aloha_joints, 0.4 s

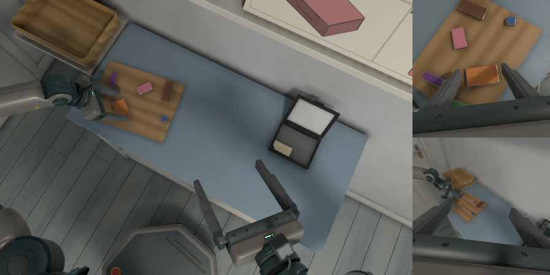R joints 73 21 -32 139 -107 89 49, 467 41 411, 39 81 -45, 85 -50 -17, 128. L joints 80 95 -96 122 -98 49 0, 474 493 45, 39 -21 -90, -46 -89 0, 88. Torso joints 655. Base. Camera 368 23 1045, 20 17 -97, 64 -77 0
[1.392, 1.650, -1.677, 2.121, -1.711, 0.862, 0.006, 0.69, 1.282, 0.360, -0.564, 2.425, -1.870, 1.559, 0.856, 1.00, 0.655, 0.000, 0.000, 0.000]

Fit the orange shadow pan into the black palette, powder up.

[1.381, 1.645, -1.687, 2.116, -1.723, 0.844, 0.010, 0.69, 1.282, 0.360, -0.564, 2.425, -1.870, 1.559, 0.856, 1.00, 0.655, 0.000, 0.000, 0.000]
